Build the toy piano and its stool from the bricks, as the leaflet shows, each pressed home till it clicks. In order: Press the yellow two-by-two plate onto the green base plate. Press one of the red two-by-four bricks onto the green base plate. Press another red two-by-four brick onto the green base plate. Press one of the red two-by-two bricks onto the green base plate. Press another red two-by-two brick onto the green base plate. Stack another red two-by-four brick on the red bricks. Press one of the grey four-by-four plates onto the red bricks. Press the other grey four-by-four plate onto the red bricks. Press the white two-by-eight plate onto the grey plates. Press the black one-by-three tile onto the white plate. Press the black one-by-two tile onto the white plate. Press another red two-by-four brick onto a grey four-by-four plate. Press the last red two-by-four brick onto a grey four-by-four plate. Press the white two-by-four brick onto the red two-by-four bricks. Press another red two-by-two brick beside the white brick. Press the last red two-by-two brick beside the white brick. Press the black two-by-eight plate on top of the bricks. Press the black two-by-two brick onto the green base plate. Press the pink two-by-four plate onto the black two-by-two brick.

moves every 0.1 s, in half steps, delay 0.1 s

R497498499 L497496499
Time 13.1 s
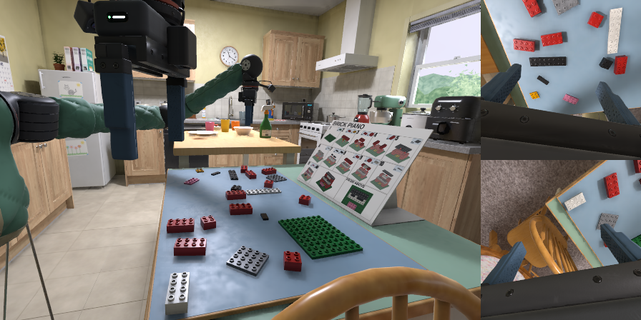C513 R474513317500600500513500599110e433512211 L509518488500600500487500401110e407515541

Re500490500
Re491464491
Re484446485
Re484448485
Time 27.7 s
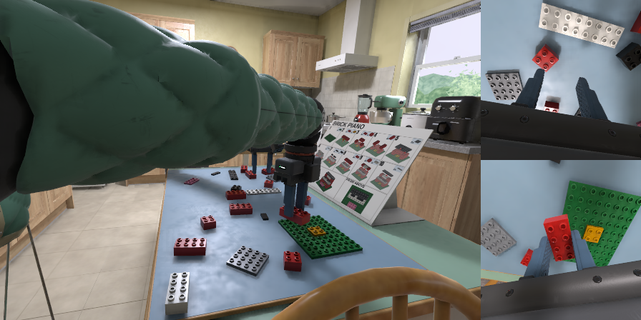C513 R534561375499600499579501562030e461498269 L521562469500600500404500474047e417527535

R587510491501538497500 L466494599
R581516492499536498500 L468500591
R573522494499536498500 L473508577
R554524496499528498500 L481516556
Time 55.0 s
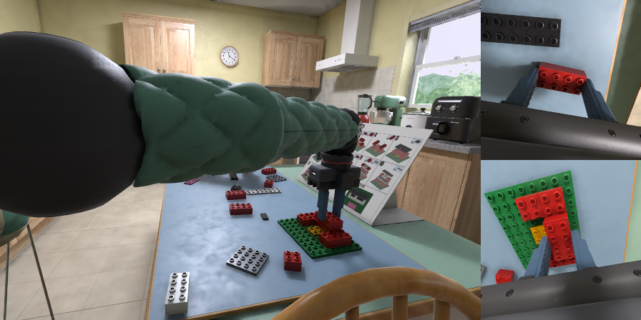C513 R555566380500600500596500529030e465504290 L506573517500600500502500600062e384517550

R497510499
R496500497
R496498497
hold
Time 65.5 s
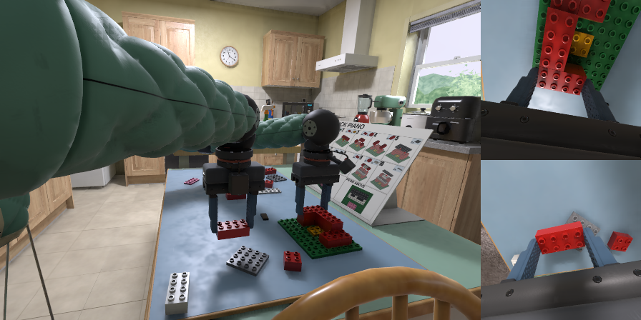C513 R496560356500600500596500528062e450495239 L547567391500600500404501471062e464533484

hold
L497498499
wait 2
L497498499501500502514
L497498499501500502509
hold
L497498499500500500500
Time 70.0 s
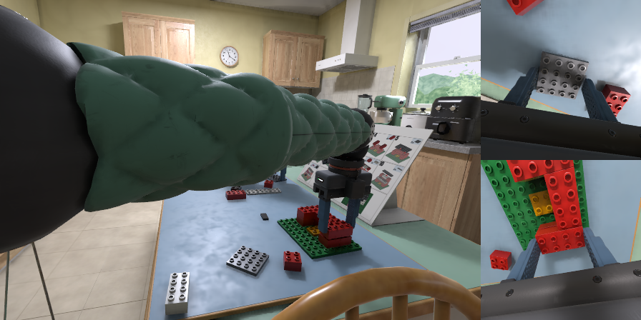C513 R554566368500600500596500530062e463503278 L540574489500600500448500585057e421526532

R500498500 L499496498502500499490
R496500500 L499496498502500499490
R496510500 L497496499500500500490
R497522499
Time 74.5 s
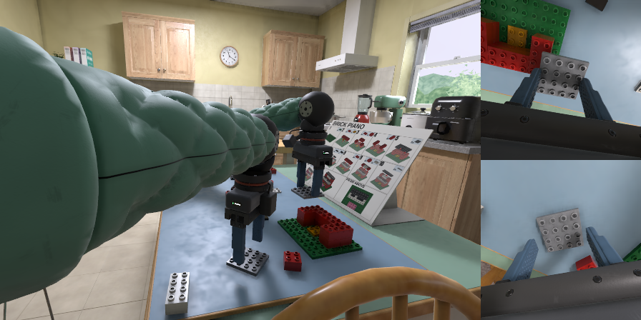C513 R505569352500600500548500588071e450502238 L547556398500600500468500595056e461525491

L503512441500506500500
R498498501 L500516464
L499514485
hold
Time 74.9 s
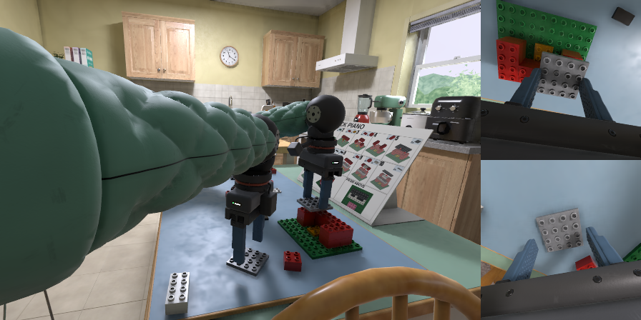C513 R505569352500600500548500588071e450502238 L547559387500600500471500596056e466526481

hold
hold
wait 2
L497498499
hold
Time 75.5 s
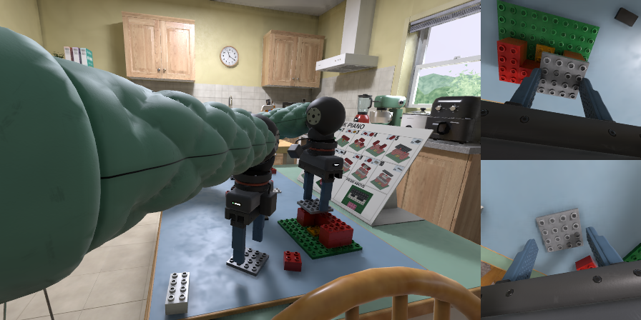C513 R505569352500600500548500588071e450502238 L548560387500600500471500596056e466526481

L497498499
hold
hold
R497506499 L502506499
R497516499 L504512500500498500500
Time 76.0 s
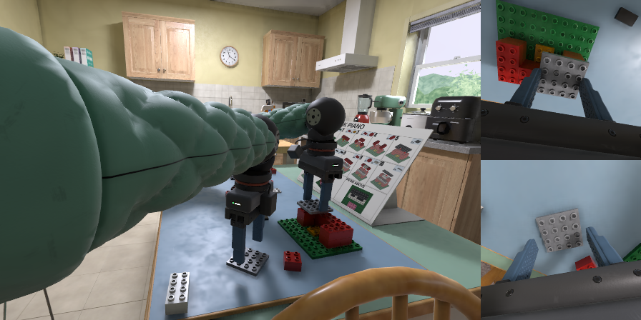C513 R505569352500600500548500588071e450502238 L547560387500600500471500596056e466526481

R497520499 L505510497
R499516498 L504500498
R497508499 L500500500
R497502499499500498460 L496498502
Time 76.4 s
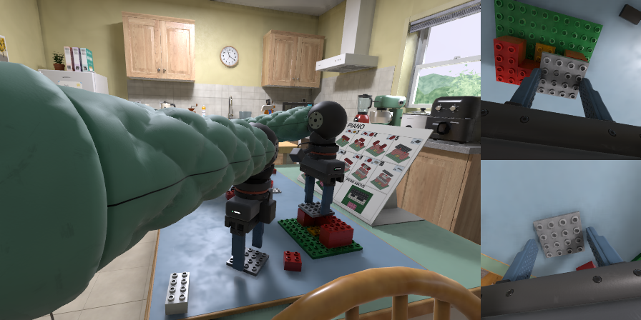C513 R505574352500600500548500588071e451504238 L549562387500600500470500595056e466527480

R497498499499500498460 L496498500
R497498499500500500460 L496498497
R497496499500500500460
R498496496500500500490 L498502501
R498496496500500500490 L498514501
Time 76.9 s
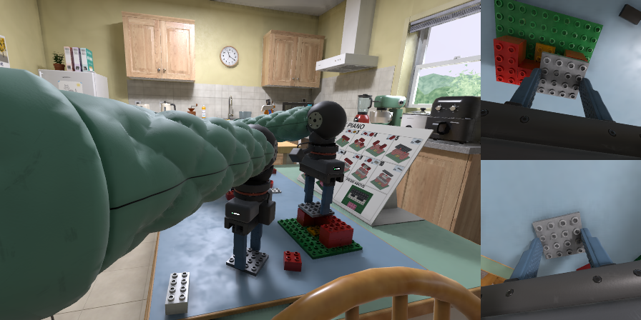C513 R505574352500600500548500588056e451504239 L548562387500600500470500595056e466527481

R497498499500500500490 L497530499
R498498501 L497536499
hold
L497518499
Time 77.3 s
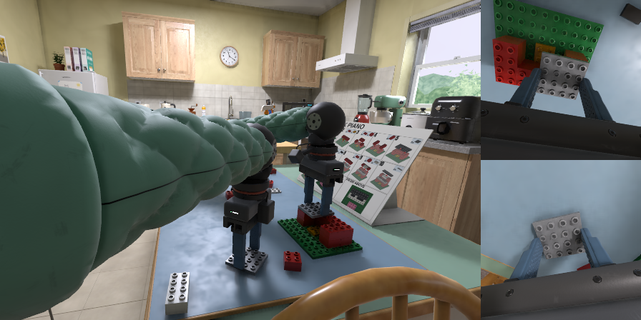C513 R504573352500600499548500588057e451504239 L548563387501600500470500595057e466528481

L497502499
L497500499
hold
hold
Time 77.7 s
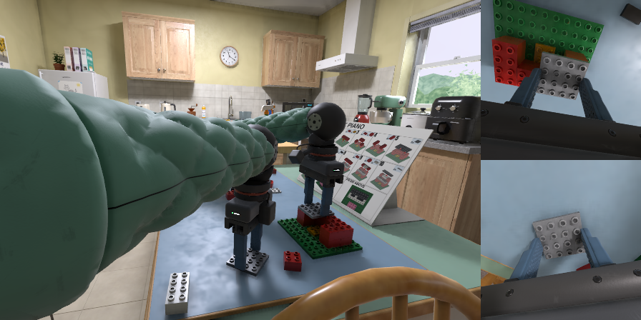C513 R505574352500600499548500588057e451505239 L548563387500600500470500595057e466528481

L497500499500500500514
L497498499500500500509
hold
hold
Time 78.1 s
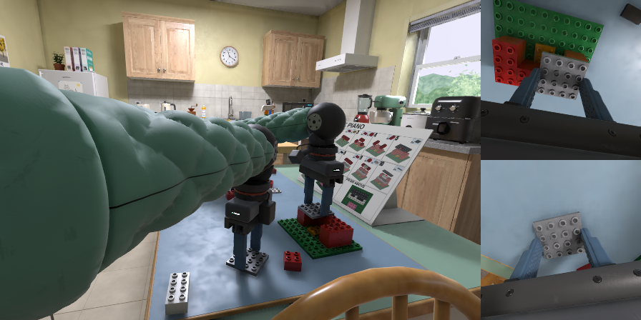C513 R505574352500600499548501588057e451504239 L548563387500600500470500595065e466528481

hold
hold
R500488500 L496488500
R505474502 L493474508
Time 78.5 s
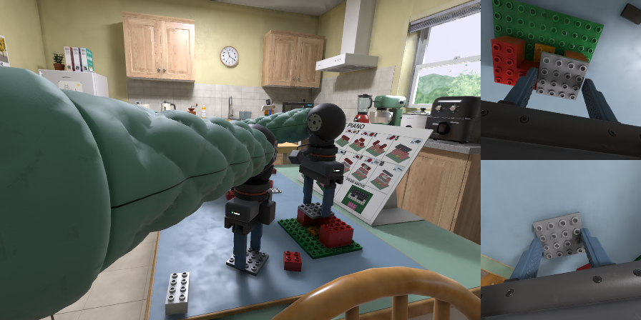C513 R505574352500600499548501588057e451504239 L548563387500600500470500595066e466528481

R519460506500506500500 L484468530
R536452514500514500500 L470470561500502500500e475492545
R553452521500522500500 L457484590e460496568
R561462524500528500500 L453496601500502500500e452502575
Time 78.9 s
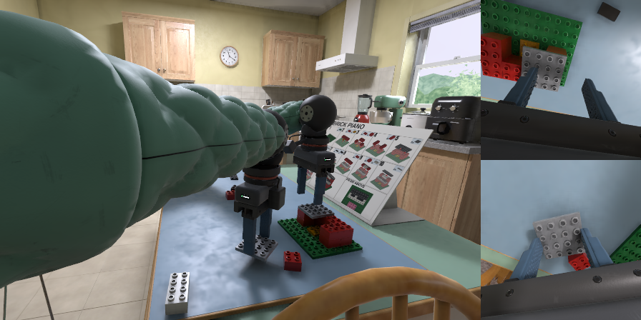C513 R510566354500600499553501585057e452501242 L545558396501600500471500596066e463526487

R565470524501532497500 L451510601501502502476
R569474522501534497500 L451512601501504502500
R568474525501534497500 L450512602
R566474526500534500500 L450510604500502500500
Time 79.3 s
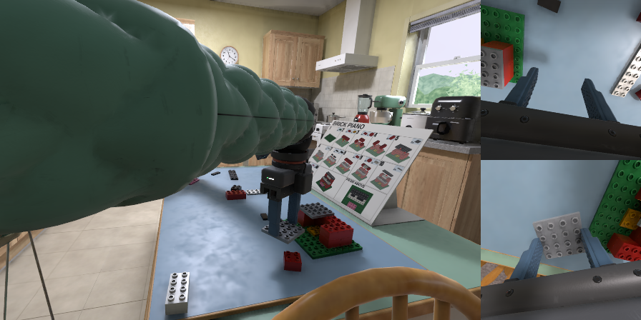C513 R524560359500600500571501570057e456499251 L536560417500600500473500596053e451526505

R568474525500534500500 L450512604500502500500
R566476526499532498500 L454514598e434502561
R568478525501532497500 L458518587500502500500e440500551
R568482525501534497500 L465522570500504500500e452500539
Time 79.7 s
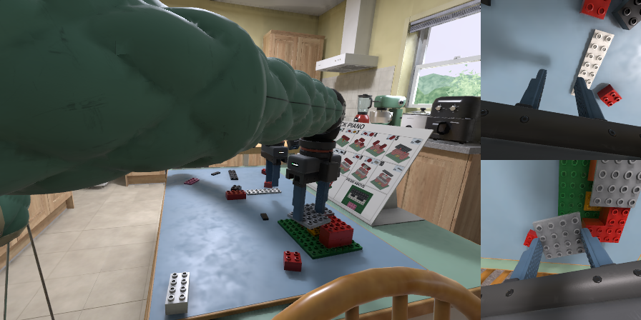C513 R539556365499600499586501551057e460497263 L526564439500600500474500596042e435527521

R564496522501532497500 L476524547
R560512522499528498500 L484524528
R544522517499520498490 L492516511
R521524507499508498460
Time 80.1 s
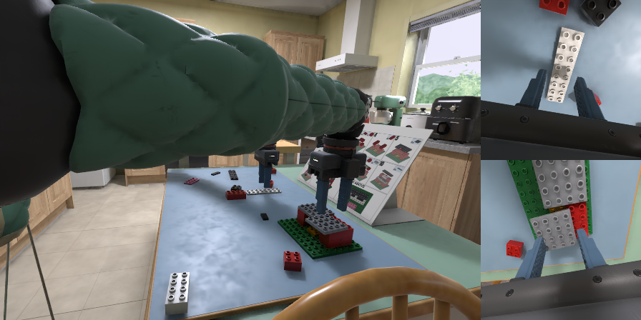C513 R552556370499600500595501532047e463498276 L522569448500600500475500597042e426526528

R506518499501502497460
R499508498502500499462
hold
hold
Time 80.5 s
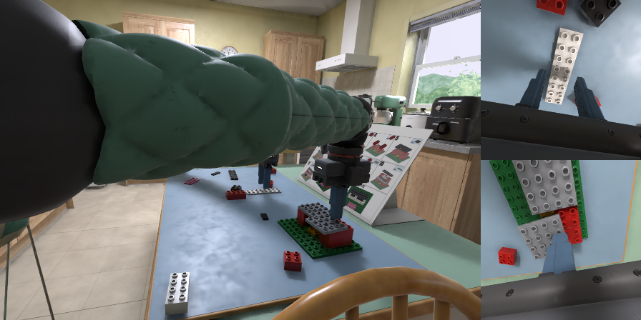C513 R554560370500600500595500530000e464500280 L522569448500600500475500597042e425527529

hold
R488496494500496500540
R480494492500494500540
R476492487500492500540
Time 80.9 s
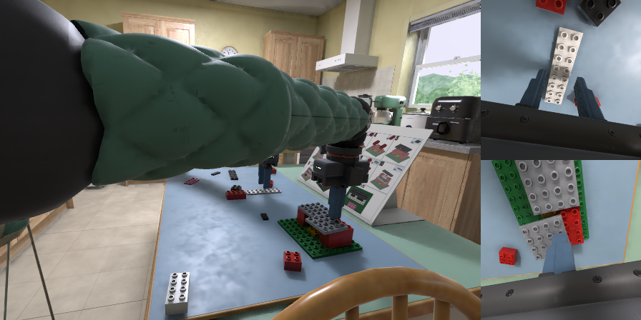C513 R553560370500600500595500531000e464500279 L522570448500600500475500597042e425527529

R474494488500492500540
R480494490500492500540
R484496494500494500528
hold
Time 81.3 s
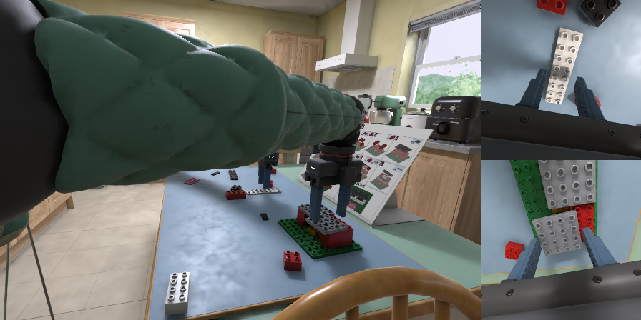C513 R549559368500600500593500537069e463499274 L522569448500600500475500597042e425527529

hold
hold
R497502499
R499506498502500499500
R499510498
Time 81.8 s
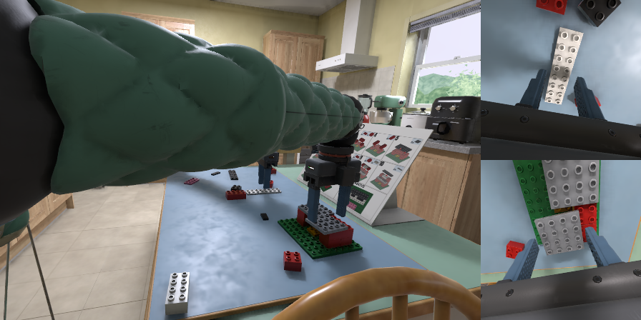C513 R548559368500600500593500537069e462500274 L522570448500600500475500597042e425527529

R498508496
hold
hold
R497496499499500498460
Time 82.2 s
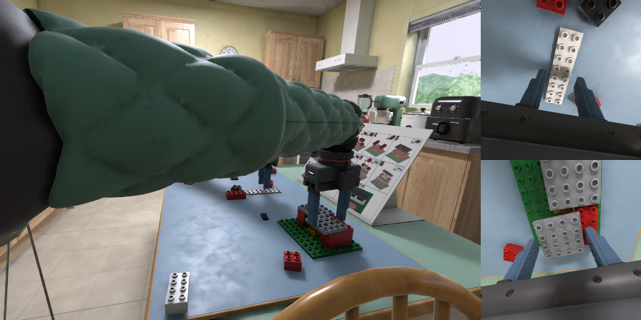C513 R548562368500600500593500537069e462501273 L522570448500600500475500597042e425527529

R497496499500500500460
R497496499500500500460
R497498499500500500460
R497498499500500500490
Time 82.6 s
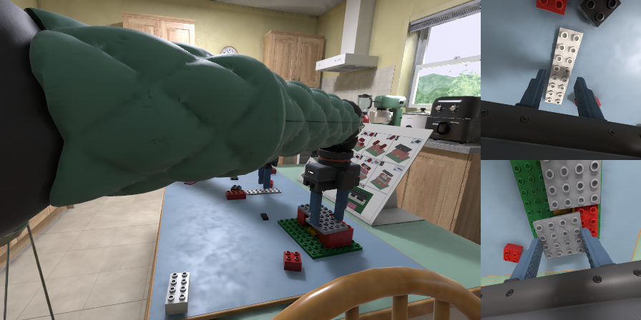C513 R548562368500600500593500537057e463501273 L522569448500600500475500597042e425527529

R496498497500500500490
R499496498500500500490
R505490502500504500500
R512482506500506500500
R518476509500510500500
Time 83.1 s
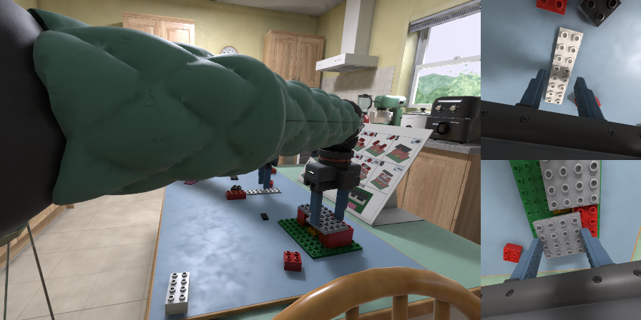C513 R549561368500600500593500536057e463501274 L522570448500600500475500597042e425527529

R520480510501510497500
R517494507501508497500
R510508502
R504508500
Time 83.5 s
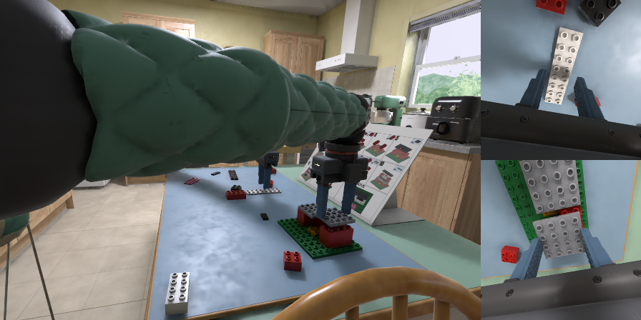C513 R553558370501600500595499531057e463499279 L522570448500600500475500597042e425527529

hold
hold
hold
hold
R495506503 L497506499
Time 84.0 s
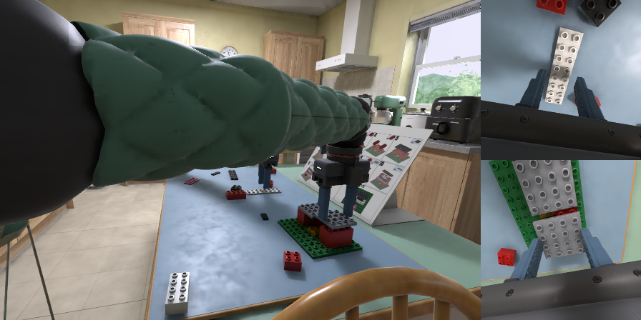C513 R554560371501600500595499530057e464500279 L522569448500600500475500597042e425527529

R493512508501500502500 L499516498
R495510509 L499520498
R498500505 L499516498
R495498498 L497508499
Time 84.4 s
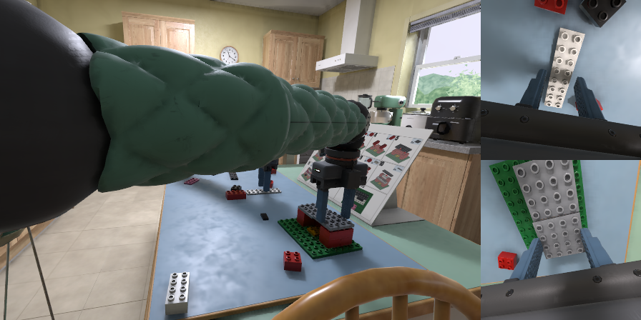C513 R553562372500600500595500530057e464501281 L522572448500600500475500597042e425528529

R493498495 L497500499500500500460
R497498495500500500500 L497496499500500500460
R501498497 L499496498500500500464
R500498500 L499496498
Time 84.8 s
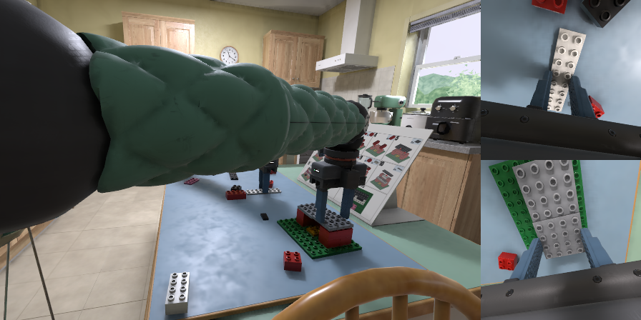C513 R553562372500600500595500530057e464501280 L522574448500600500475500597024e425528529

R497502499
R496518497
R498534496
R498540496
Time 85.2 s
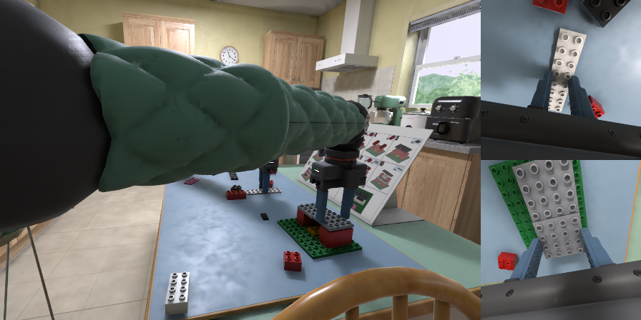C513 R553562372500600500595500530057e464502280 L522574448500600500475500597024e425528529

R499536498
R499518498
R499500498
R498496496
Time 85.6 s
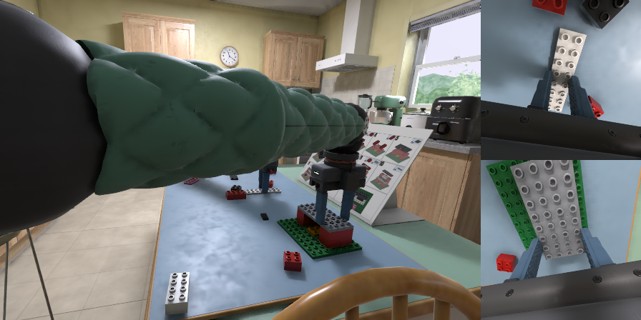C513 R553563372500600500595500530057e464503281 L522574448500600500475500597024e426528528

R498494496
hold
hold
R496496497500500500515
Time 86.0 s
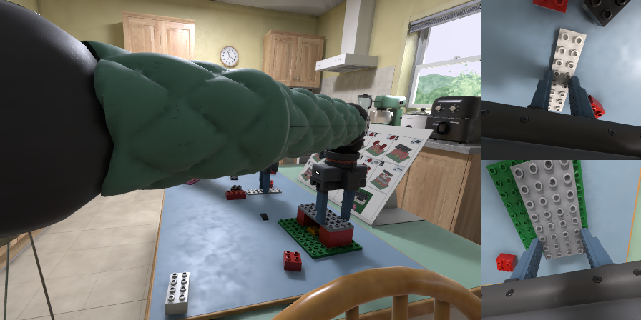C513 R553563372500600500595500530057e464502281 L522574448500600500475500597024e425528529

R496494497500500500509
hold
R497496499
R496492502
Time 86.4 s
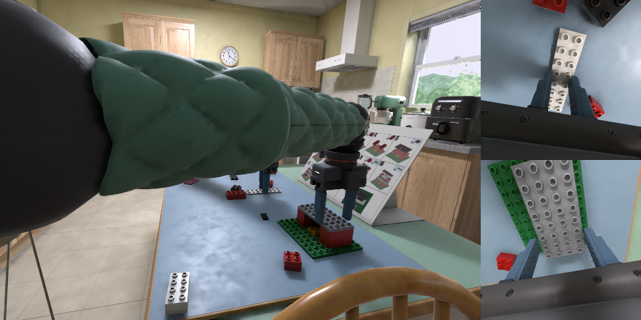C513 R553563372500600500595500530066e464502280 L522574448500600500475500597024e425528529

R496482502
R496476511
R495478527
R491486546500500500460
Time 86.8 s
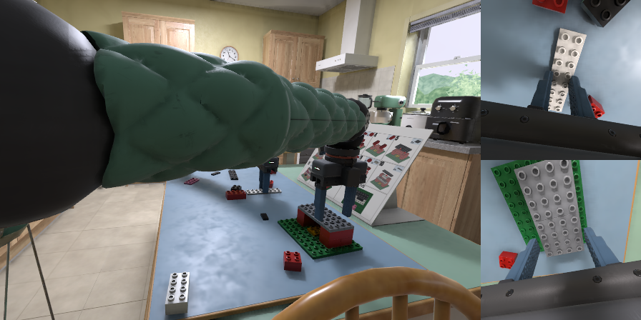C513 R553560373500600500595500530066e464501281 L522574448500600500475500597024e425528529

R491494560500500500460
R491498564500500500460
R491500555499500498464
R492504539
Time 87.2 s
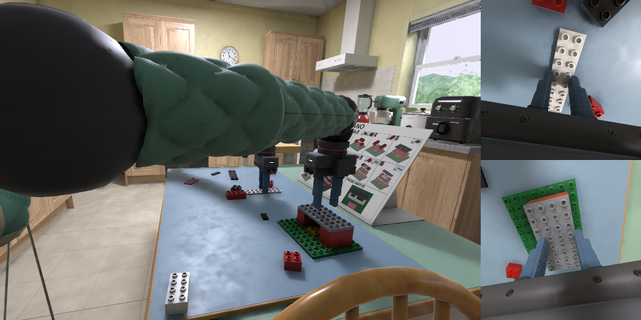C513 R552559384499600500595501530027e465500291 L522574448500600500475500597024e425528529

R494508521
R496510506
R496510502
R498512501
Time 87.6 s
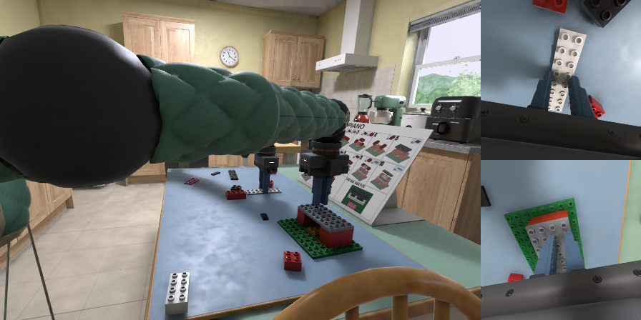C513 R552561390500600499595500530013e465501296 L522574448500600500475500597024e425528529

R497518499
R497526499
R497530499
R497520499501500502500
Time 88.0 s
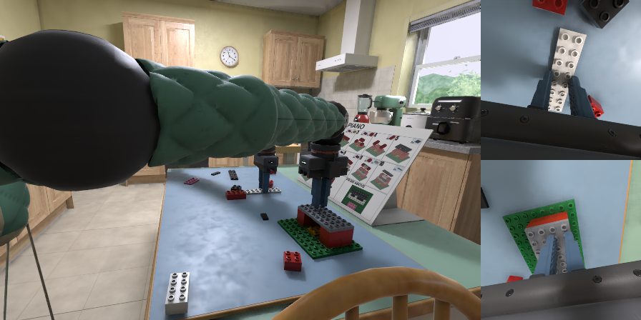C513 R552562390501600500595499530013e465502296 L522574448500600500475500597024e425528529

R497498499
R497486499 L499498498
hold
R495486498
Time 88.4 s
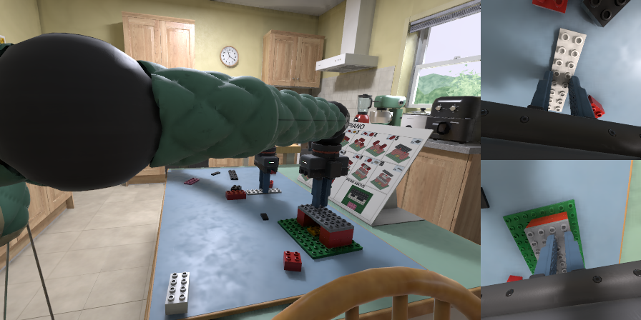C513 R552562390500600500595500530013e465502297 L522574448500600500475500597024e425528529

hold
hold
R497496499
hold
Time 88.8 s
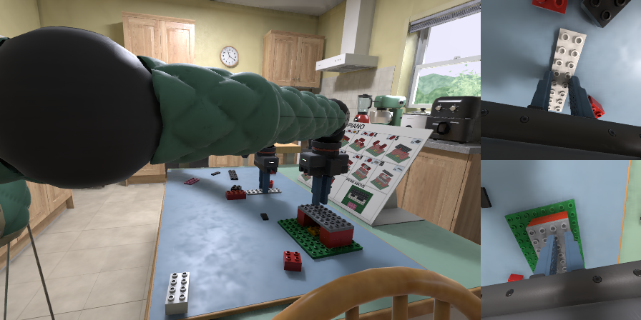C513 R552560390500600500595500530013e465501296 L522574448500600500475500597024e425528529

hold
R497496499
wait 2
R496498482500500500509
R493500468
R494502470
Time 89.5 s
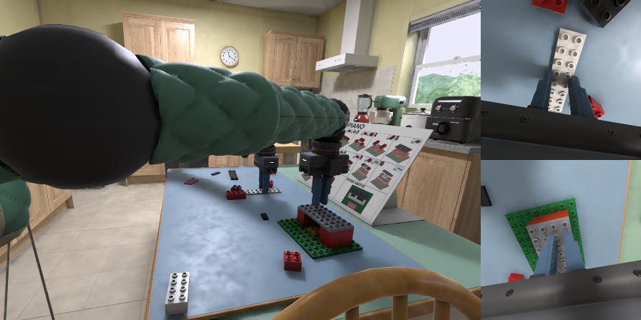C513 R551560388500600500595500530013e465501295 L522574448500600500475500597024e425528529

R496502487
R496504497
R497506499
R497518499
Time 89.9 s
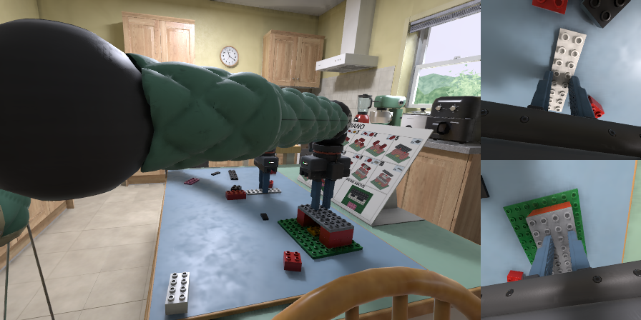C513 R551562386500600500595500530022e465502291 L522574448500600500475500597024e425528529

R497530499
R497536499
hold
R497512499
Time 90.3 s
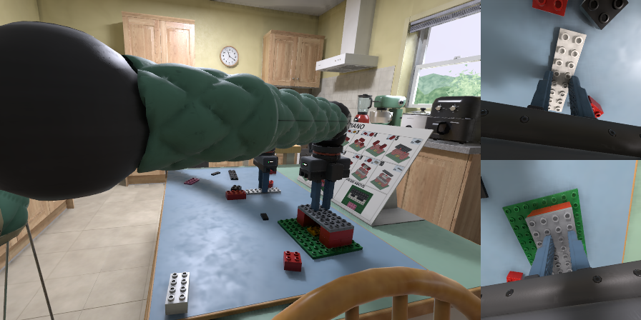C513 R551562386500600500595500530022e465502292 L522574448500600500475500597024e425528529

R497486499
R497480499
hold
hold
